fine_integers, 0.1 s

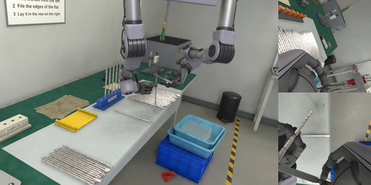R 178 -56 248, -24 97 1, -22 -4 -97, 0, tips 15 34 109, 21 52 110, 5 45 62, -12 43 55, -28 40 51. L 269 -56 185, -7 -100 6, -92 9 39, 0, tips 15 -37 108, 21 -53 109, 5 -45 63, -12 -43 56, -28 -40 51. Base. Camera -938 417 646, 89 -27 -38, -24 -96 11
17827,-5638,24842,-15712,-134,3742,0,1532,3402,10884,2130,5213,10990,500,4461,6243,-1179,4298,5544,-2768,3985,5124,26894,-5578,18500,12807,-9137,8737,0,1490,-3739,10822,2143,-5328,10902,500,-4472,6275,-1177,-4276,5556,-2775,-4014,5060,0,0,0

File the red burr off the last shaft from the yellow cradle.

19876,-4861,24919,-15726,-145,3732,0,1850,5044,9942,2030,3668,9847,500,4463,6236,-1178,4301,5537,-2766,3989,5118,26723,-5557,17945,12843,-9150,8696,0,1950,-5165,10092,2044,-3836,9710,500,-4474,6266,-1156,-4200,5622,-2739,-3959,5101,-21,7,2
